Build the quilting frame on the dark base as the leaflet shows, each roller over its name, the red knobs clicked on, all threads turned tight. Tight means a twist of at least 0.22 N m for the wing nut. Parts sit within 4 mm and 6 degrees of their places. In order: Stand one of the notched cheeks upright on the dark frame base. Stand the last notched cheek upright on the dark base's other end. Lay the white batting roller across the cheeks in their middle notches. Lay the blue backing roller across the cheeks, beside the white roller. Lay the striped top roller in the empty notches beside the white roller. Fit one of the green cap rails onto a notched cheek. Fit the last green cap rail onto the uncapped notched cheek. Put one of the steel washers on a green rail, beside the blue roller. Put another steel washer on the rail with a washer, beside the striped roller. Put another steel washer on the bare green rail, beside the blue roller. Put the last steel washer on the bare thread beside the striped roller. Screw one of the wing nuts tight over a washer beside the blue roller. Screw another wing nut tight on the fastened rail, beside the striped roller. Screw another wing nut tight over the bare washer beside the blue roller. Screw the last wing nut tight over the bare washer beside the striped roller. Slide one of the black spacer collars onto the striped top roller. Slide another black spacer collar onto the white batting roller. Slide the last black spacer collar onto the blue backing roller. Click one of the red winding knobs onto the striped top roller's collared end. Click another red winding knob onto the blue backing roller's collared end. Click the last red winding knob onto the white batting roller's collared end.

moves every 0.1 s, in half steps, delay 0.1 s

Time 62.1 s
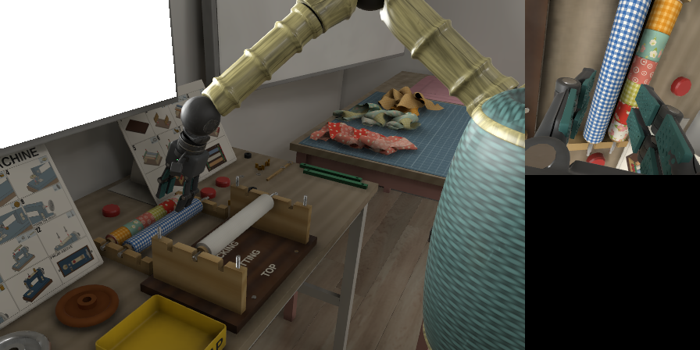C524 R454635512470594517419466547048e562511536

R484554507e474536505
R482566508499500502500e468544507
R482560508e471540502
R484548507e476532498
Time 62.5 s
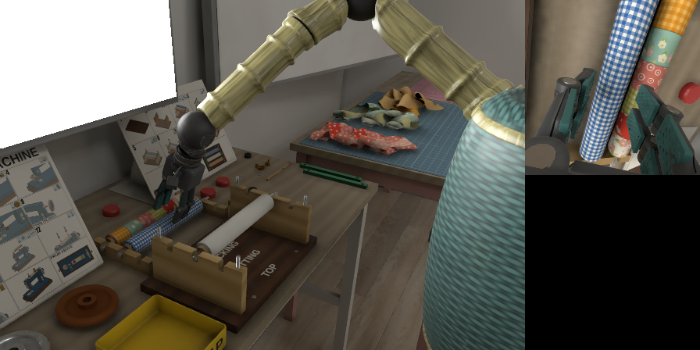C524 R451648514470594517419466547048e556520537

R487538506e480526498
R490530506e485520498
R496518502e491512499
Re498502499
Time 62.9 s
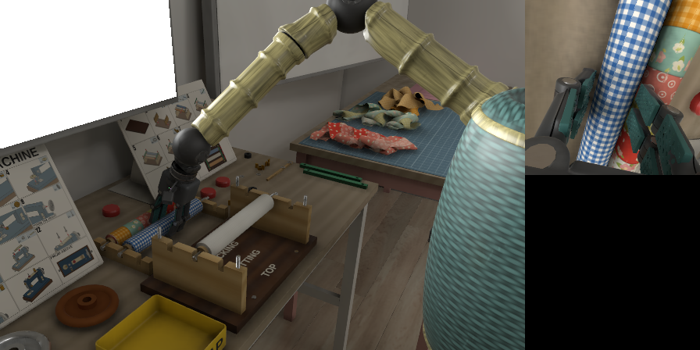C524 R448656516470594517419466547048e552525537

R500498500
R498498499500500500481
hold
hold
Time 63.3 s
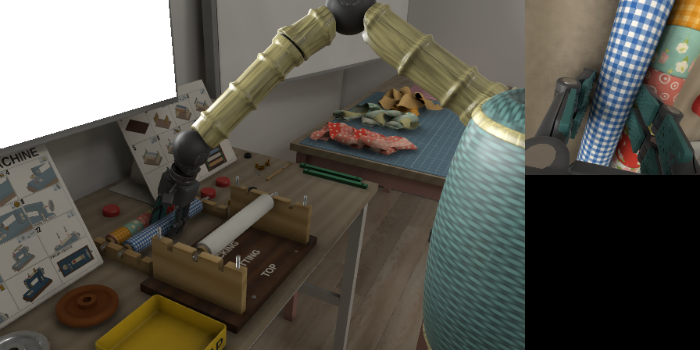C524 R448656516470594517419466547042e552525537

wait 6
R500498500
hold
hold
R501480498
R504460498498500499500
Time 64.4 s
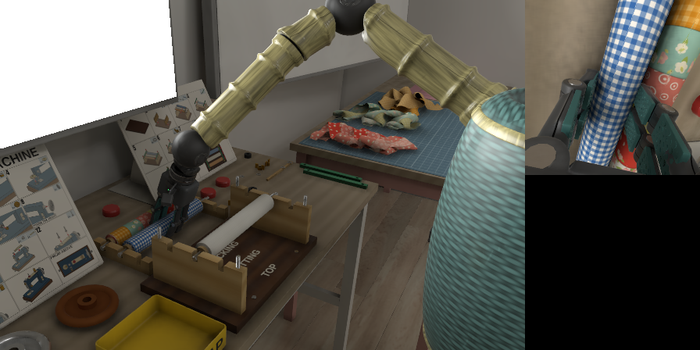C524 R448655515470594517419466547041e553524537

R514438492498500496500
R525424485495500493500
R539412472494500487500e543462521
R552410459493500484500e546462520
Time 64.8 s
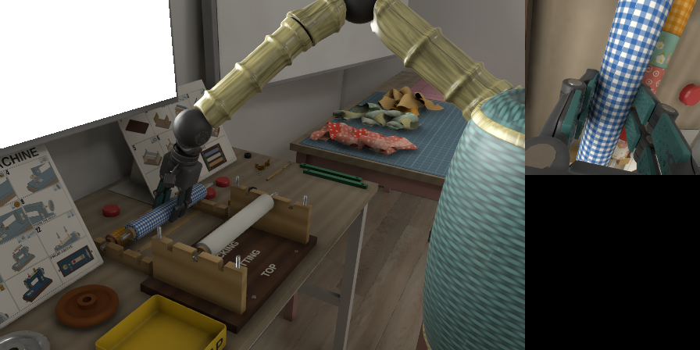C524 R453639512475596514417472548041e561516540

R556408452492500486500
R556414447493500489500
R565426441494500487500
R575446439493500484500e537468503
